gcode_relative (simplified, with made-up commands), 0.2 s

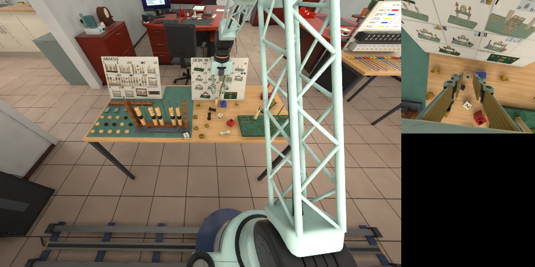R 880 97 864, 0 0 -100, 2 -100 0, 34. Base. Camera 56 211 1447, 62 1 -79, 1 -100 0

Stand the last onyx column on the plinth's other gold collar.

G91 G1 X0.2 Y0.0 Z-20.8 A0.0 B0.0 C0.0 S33.5
